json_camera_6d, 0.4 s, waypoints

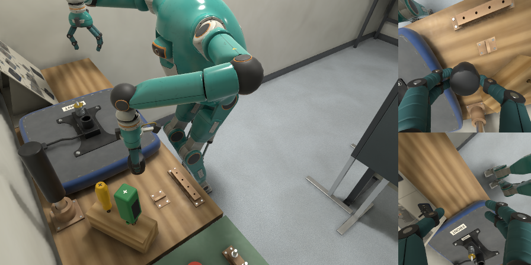R -475 -367 1151, -4 73 69, 100 0 5, 75, tips 0 -47 145, 12 46 147, -12 46 146. L -193 85 832, -4 73 68, 24 66 -71, 44, tips 0 32 146, 12 -28 147, -12 -28 147. Base. Camera 1523, 4 -73 -68
{"right": {"position": [-0.475, -0.367, 1.151], "rotation": [-0.032, -0.686, 0.727, 0.999, 0.005, 0.048], "gripper": 0.075, "thumb": [0.000, -0.047, 0.145], "index": [0.012, 0.046, 0.147], "middle": [-0.012, 0.046, 0.146]}, "left": {"position": [-0.193, 0.085, 0.832], "rotation": [0.969, -0.137, 0.204, 0.243, 0.665, -0.707], "gripper": 0.044, "thumb": [0.000, 0.032, 0.146], "index": [0.012, -0.028, 0.147], "middle": [-0.012, -0.028, 0.147]}, "base": [0.000, 0.000, 0.000]}

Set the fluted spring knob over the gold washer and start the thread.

{"right": {"position": [-0.475, -0.367, 1.151], "rotation": [-0.032, -0.686, 0.727, 0.999, 0.005, 0.048], "gripper": 0.075, "thumb": [0.000, -0.047, 0.146], "index": [0.012, 0.046, 0.147], "middle": [-0.012, 0.046, 0.146]}, "left": {"position": [-0.289, -0.011, 0.876], "rotation": [0.930, -0.223, 0.292, 0.365, 0.646, -0.670], "gripper": 0.029, "thumb": [0.000, 0.017, 0.142], "index": [0.012, -0.015, 0.144], "middle": [-0.012, -0.015, 0.144]}, "base": [0.000, 0.000, 0.000]}
